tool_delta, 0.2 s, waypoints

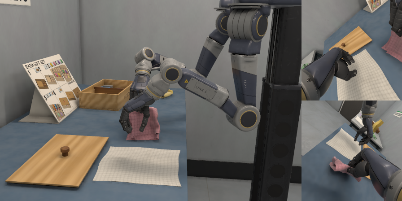R -19 358 1210, 1 100 -10, -10 -10 -99, 0, tips 15 36 125, 22 49 125, 3 52 126, -13 47 121, -27 49 109. L -44 368 1020, 0 100 5, 100 0 -9, 24, tips 15 -27 124, 21 -66 125, 4 -67 125, -12 -66 122, -27 -69 109. Base. Camera 475, 0 26 97, 100 -2 0

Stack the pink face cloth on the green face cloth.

R498501480500498501500t505538481i497481491m501489494r500501500l499500500 L500500500500500500501t500500500i500500500m500500500r500500500l500500500 B500500500
